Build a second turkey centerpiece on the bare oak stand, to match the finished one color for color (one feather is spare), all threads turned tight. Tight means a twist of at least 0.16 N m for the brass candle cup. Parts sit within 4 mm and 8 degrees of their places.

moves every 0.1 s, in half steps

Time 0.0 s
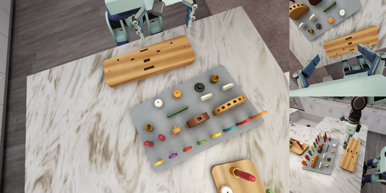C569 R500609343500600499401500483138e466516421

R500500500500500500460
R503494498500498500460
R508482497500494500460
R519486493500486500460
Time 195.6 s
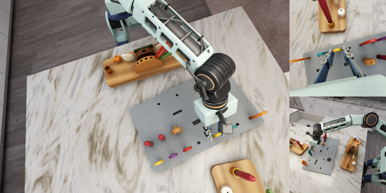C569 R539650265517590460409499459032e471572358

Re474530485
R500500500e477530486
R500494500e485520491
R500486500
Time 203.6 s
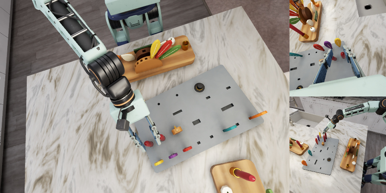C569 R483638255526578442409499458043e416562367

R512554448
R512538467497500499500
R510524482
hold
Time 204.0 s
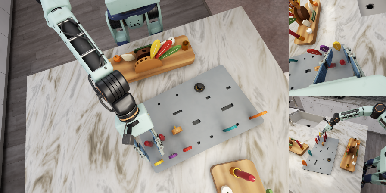C569 R484645248526577442409500458043e421571362

hold
hold
hold
R503508493e500514496
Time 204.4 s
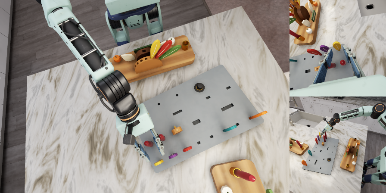C569 R485645248526577441409499458043e421571361

R506516487
R510528482
R511530477
R512526481
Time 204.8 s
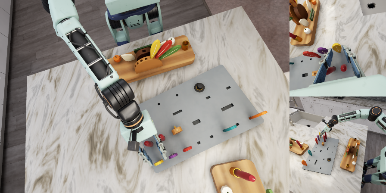C569 R487651244526577442409500458043e424577358

R508518486497500499500
R503508493
hold
R500500500500500500500
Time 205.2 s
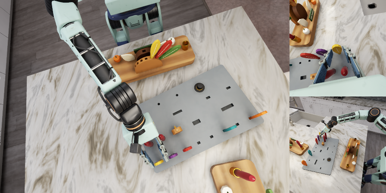C569 R487652243527576441409499458043e425579357

R500500500500500500487
hold
hold
hold
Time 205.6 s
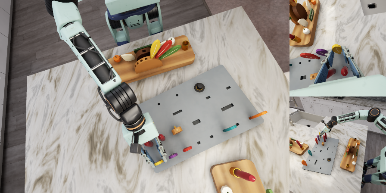C569 R487652243527576441409499458033e425579357

R500500500500500500495
hold
hold
R500494500
R500486500
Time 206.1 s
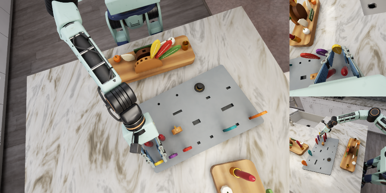C569 R487652243527576441409499458032e425579357

R500474500
R500464500
R498448501
R498434504502500499500e493478511
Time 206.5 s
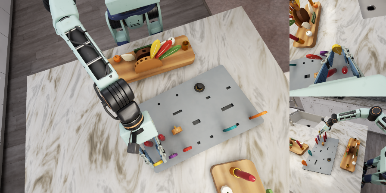C569 R487644243527576441409499458032e425575359

R493414511502500496500e484470517
R488404519501502494500e479460523
R481406533503502489500
R474414549504502483500
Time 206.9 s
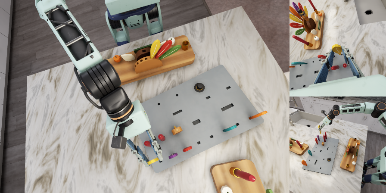C569 R485625247529576441409504460032e420567364

R461432566505504478500
R454454578508504474500
R448474587508504471500e398490575
R445492590509504469500e397508576
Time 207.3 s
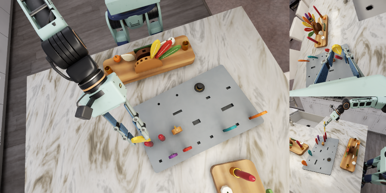C569 R475614263540572443409521464032e402559378

R446506592510504468500e399520579
R448512594512504469500e403532583
R448516591510502470500
R448522591512502469500
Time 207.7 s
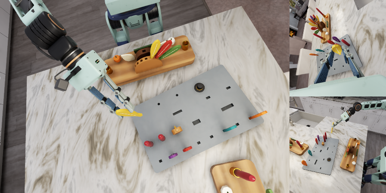C569 R464616283553565445415543469032e382564396

R447524589512502469500
R449530588513502471500
R449534588511502472500e437588591
R451536587511502472500e446598592
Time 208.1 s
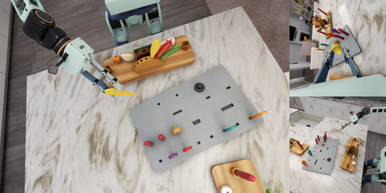C569 R453622302564557448426562475032e367578416

R452542586511500472500
R452546586514500473500
R456548584514500473500
R463550584512500474500
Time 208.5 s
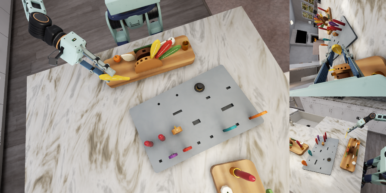C569 R442631320574547452439577482032e360598437

R473548578511500477500e502586583
R487544567510500482500
R504536545507498489500
R513526525
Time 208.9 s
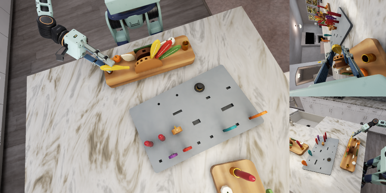C569 R439640334580539454451586487032e361613452

R511512510
R504504502
hold
hold
R503502501
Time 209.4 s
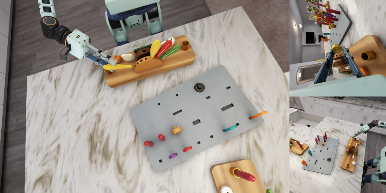C569 R440642336580539455451586488032e361613452

R506502501
R508504502
R509504504
R509504504501500497500
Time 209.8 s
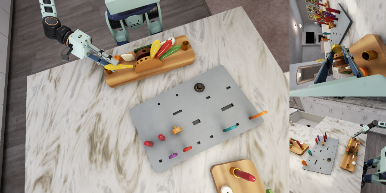C569 R442643336580539455451586488032e361613452

R509504504
R510506501500500500500
R510506501
R509506504
